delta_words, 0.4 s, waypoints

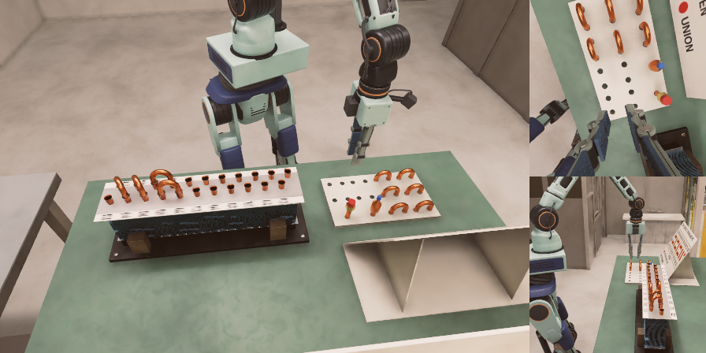R 225 554 597, 0 100 1, 10 1 -99, 27. Base. Camera 713, -1 73 68, 100 1 0

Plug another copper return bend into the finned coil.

R right 109 down 65 away 35 tipaway 0 B500500500
